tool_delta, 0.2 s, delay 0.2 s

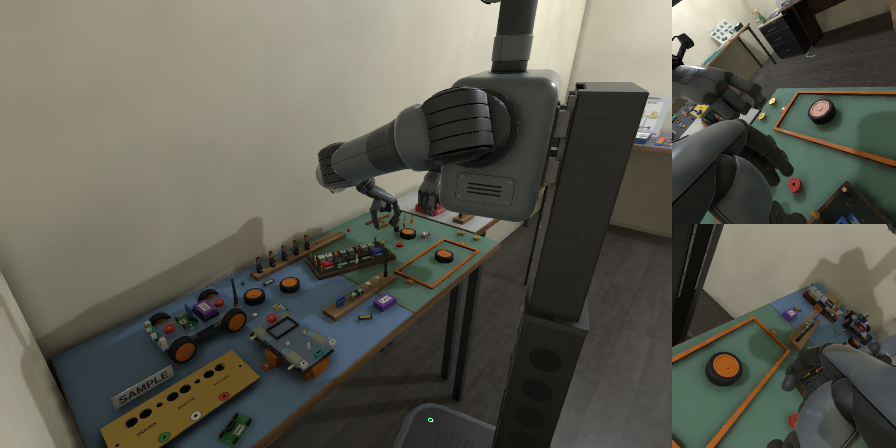R 315 511 1168, 0 100 -1, -59 -1 -80, 31, tips 17 14 109, 27 79 110, 6 44 75, -13 40 67. L 144 516 1107, 0 100 0, -97 0 -24, 38, tips 17 -19 123, 26 -74 125, 6 -74 124, -13 -40 67. Base. Camera 632, -1 42 91, 100 4 0

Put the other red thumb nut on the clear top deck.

R500500500t500500500i500500501m500500500r500500500 L489479509500499465501t500500500i500500500m500500500r500500500 B500500500
